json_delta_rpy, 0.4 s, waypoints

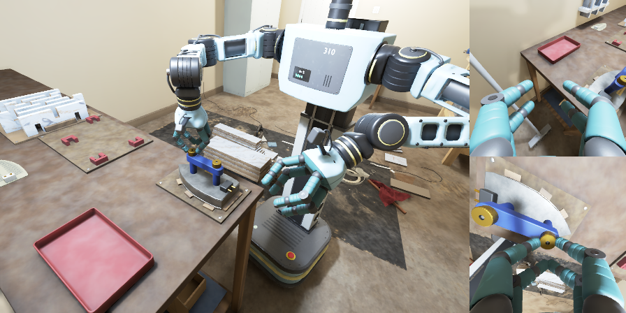R 529 -117 125, -10 -8 -99, 59 -81 0, 18, tips 18 -17 129, 19 17 130, -19 5 126, -19 -5 126. L 560 206 179, 72 -40 -57, -49 -87 0, 44, tips 19 30 131, 19 -30 131, -19 -30 131, -19 30 131. Base. Camera 862 370 491, -60 -57 -57, -71 70 5

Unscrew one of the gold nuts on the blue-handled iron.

{"right": {"position": {"x": 15.4, "y": -7.2, "z": 0.7}, "rotation": {"roll": 0.2, "pitch": 0.0, "yaw": 58.1}, "grip": 0.02, "thumb": {"thumb_x": 0.4, "thumb_y": 25.3, "thumb_z": -12.4}, "index": {"index_x": 0.0, "index_y": -38.6, "index_z": -24.5}, "middle": {"middle_x": 0.0, "middle_y": -24.9, "middle_z": -17.4}, "ring": {"ring_x": 0.0, "ring_y": 24.9, "ring_z": -17.4}}, "left": {"position": {"x": -0.2, "y": -0.2, "z": 0.1}, "thumb": {"thumb_x": 0.0, "thumb_y": -0.1, "thumb_z": -0.3}, "index": {"index_x": 0.0, "index_y": 0.1, "index_z": 0.1}, "middle": {"middle_x": 0.0, "middle_y": 0.1, "middle_z": 0.1}, "ring": {"ring_x": 0.0, "ring_y": 0.7, "ring_z": -0.8}}, "base": {"forward": -0.1, "left": -0.3, "turn_left": 0.0}}
